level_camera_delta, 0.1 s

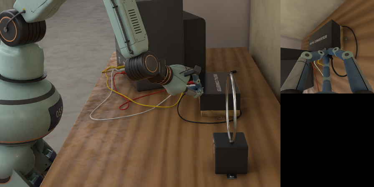R 155 462 1243, 68 49 54, -39 87 -31, 4, tips 0 -7 144, 10 3 145, -12 4 145. Base. Camera 569, -2 35 94, 100 6 0

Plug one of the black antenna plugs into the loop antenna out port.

R509505507500500500496t500501500i488498495m511499495 B500500500
